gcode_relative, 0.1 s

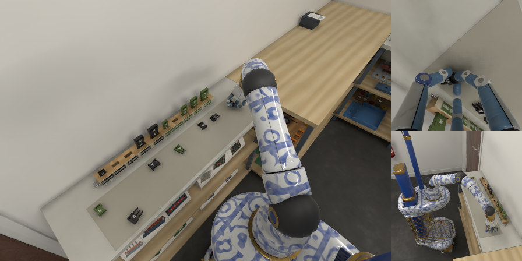R 520 -440 18, 22 -3 -98, -31 95 -9, 16, tips 0 -19 148, 3 2 144, -22 14 148. Base. Camera 101 283 793, 45 -45 -77, -73 -69 -2

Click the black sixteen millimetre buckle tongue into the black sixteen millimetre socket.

G91 G1 X2.3 Y17.0 Z5.6 A4.1 B-2.7 C-4.9 S13.1
M100 (thumb) 0.0 -2.4 0.2
